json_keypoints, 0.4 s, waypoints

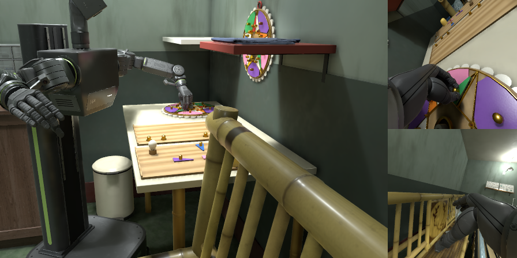R 389 -576 259, 72 1 -69, 53 -65 54, 81, tips 13 -10 103, 18 89 104, 3 90 105, -11 90 102, -24 88 86. L 266 566 39, 0 -1 -100, -72 69 -1, 5, tips 13 -29 105, 20 -48 105, 5 -46 106, -9 -34 53, -18 -33 47. Base. Camera 815 -1084 437, -27 92 -29, 96 29 1
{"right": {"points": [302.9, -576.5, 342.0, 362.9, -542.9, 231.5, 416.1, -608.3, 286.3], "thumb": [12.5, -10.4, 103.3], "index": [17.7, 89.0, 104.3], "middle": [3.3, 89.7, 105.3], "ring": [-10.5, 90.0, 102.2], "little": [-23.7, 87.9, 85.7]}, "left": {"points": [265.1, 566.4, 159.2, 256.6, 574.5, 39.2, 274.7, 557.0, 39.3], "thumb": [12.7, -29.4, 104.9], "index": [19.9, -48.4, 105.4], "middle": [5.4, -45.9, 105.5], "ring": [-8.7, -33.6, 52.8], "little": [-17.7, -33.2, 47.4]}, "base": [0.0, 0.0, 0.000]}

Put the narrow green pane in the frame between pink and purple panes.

{"right": {"points": [302.9, -576.8, 341.9, 362.8, -543.1, 231.4, 416.1, -608.6, 286.1], "index": [17.8, 89.0, 104.3], "middle": [3.3, 89.6, 105.3], "ring": [-10.6, 89.9, 102.2]}, "left": {"points": [265.4, 566.8, 150.8, 258.8, 573.3, 30.7, 273.1, 559.4, 30.9], "thumb": [12.6, -35.0, 103.4], "index": [20.0, -45.7, 105.0], "middle": [5.3, -43.1, 104.2], "ring": [-8.8, -33.7, 53.0], "little": [-17.2, -33.2, 47.5]}, "base": [-0.2, 0.0, 0.000]}
